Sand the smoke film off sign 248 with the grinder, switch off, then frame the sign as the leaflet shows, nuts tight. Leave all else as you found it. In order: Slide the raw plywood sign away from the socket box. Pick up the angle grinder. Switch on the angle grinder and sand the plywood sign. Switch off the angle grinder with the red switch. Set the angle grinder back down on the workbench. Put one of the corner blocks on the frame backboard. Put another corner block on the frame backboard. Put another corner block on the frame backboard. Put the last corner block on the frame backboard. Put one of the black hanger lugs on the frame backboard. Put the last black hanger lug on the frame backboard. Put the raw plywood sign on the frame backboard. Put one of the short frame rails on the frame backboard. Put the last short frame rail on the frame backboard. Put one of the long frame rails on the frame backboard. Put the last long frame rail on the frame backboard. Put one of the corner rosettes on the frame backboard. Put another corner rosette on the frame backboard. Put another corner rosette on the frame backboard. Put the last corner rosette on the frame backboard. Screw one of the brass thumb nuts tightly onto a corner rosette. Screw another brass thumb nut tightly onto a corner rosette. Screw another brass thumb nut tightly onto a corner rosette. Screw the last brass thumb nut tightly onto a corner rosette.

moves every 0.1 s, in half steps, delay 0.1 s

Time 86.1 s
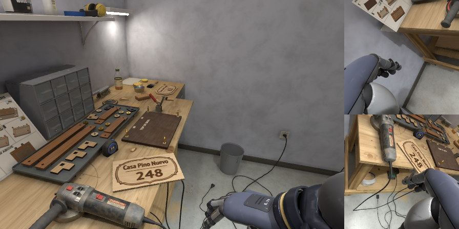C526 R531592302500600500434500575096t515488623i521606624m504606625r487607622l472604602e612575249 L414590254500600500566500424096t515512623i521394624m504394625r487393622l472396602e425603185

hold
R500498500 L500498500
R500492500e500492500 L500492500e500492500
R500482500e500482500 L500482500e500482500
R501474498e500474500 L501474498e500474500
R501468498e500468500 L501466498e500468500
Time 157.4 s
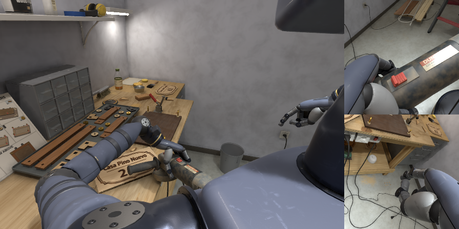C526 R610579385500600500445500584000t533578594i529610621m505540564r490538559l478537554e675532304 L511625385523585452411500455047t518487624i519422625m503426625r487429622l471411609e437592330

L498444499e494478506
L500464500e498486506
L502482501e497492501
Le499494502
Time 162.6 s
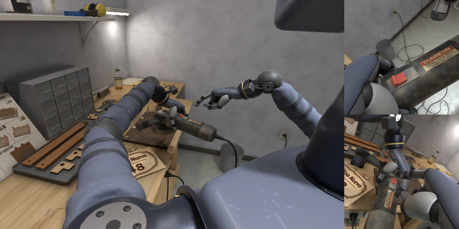C526 R539581414466594509428468562000t533578594i529610621m505540564r490538559l478537554e635588373 L512604432521595477431498427047t517486624i519422625m503426625r487428622l472410609e459569352

R465546526519496507500
R465544526517498506500
R469532523511498504500
R473516518
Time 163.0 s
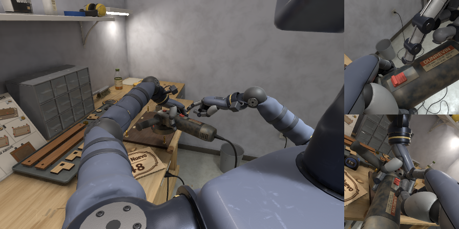C526 R530591421462591519428458555000t533578594i529610621m505540564r490538559l478537554e632595371 L512604432521595477431498427047t517486624i519422625m503426625r487428622l472410609e459569352

R474506514
R476504513
R485508505
R496514499
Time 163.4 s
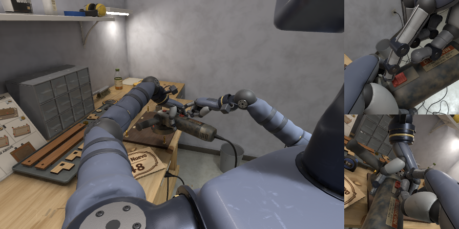C526 R525594426462590520428458555000t533578594i529610621m505540564r490538559l478537554e626597373 L512604432521595477431498427047t517486624i519422625m503426625r487428622l472410609e459569352

R501516496502500501500
R504514495
R508508490
R514502486
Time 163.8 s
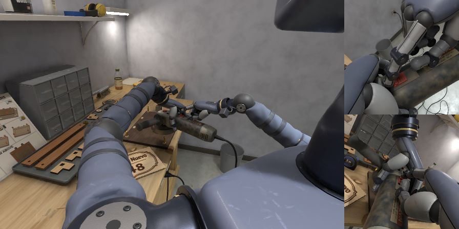C526 R525597426462590520428457554000t533578594i529613620m505540564r490538559l478537554e626599372 L512604432521595477431498427047t517486624i519422625m503426625r487428622l472410609e459569352

R514500484i500495502
R514500486
R510494489i499494502
R508486490i499493503 L499484497
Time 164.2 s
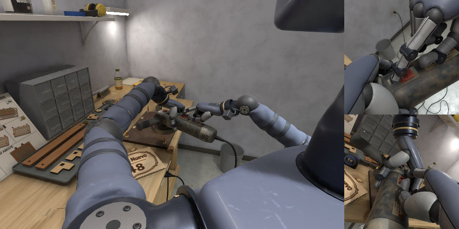C526 R528597424462590520428457555000t533578594i529614620m505540564r490538559l478537554e629599370 L513604432521595477431498427047t518486624i519422625m503426625r487428622l473410609e459569352

R506476489i499492503
R511464487i500491503
R533454471496500501500
R554448455489500500500i500501500
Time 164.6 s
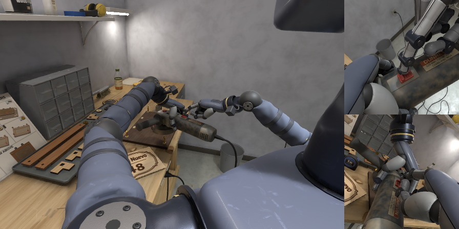C526 R530592422462590520428457555000t533578594i528606623m505540564r490538559l478537554e630597371 L512604432521595477431498427047t518486624i519422625m503426625r487428622l472410609e459569352

R566444445487498502500i500504499
R569444444487498502500i500504499
R557454452487498500500
R540466465489498500500
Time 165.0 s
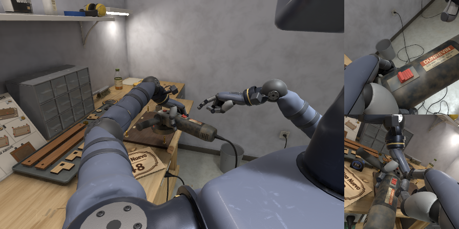C526 R544581411461591511428462558000t533578594i529609622m505540564r490538559l478537554e641591367 L513604432521595477431498427047t518486624i519422625m503426625r487428622l472410609e459569352

R520482479
R506494489
hold
R501496496
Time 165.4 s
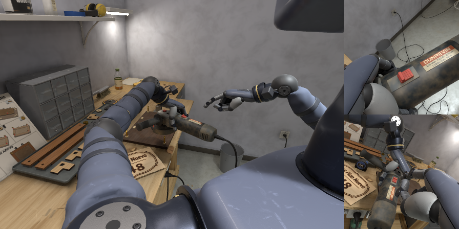C526 R547578408461592507428464559000t533578594i529609622m505540564r490538559l478537554e646588365 L512604432521595477431498427047t518486624i519422625m503426625r487428622l472410609e459569352

hold
hold
hold
hold
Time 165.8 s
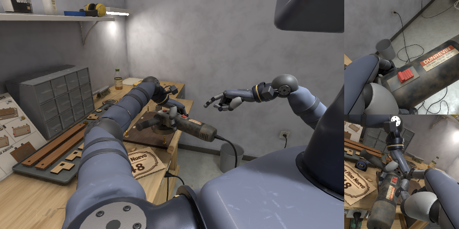C526 R547578408461592507428464559000t533578594i529609622m505540564r490538559l478537554e646588365 L512604432521595477431498427047t518486624i519422625m503426625r487428622l472410609e459569352

hold
hold
hold
hold
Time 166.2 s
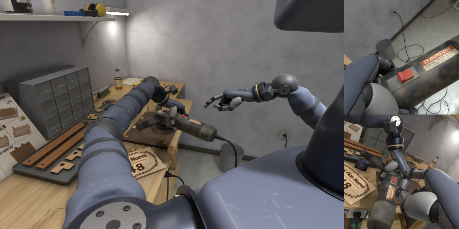C526 R547578408461592507428464559000t533578594i529609622m505540564r490538559l478537554e646588365 L512604432521595477431498427047t518486624i519422625m503426625r487428622l472410609e459569352

hold
hold
hold
hold
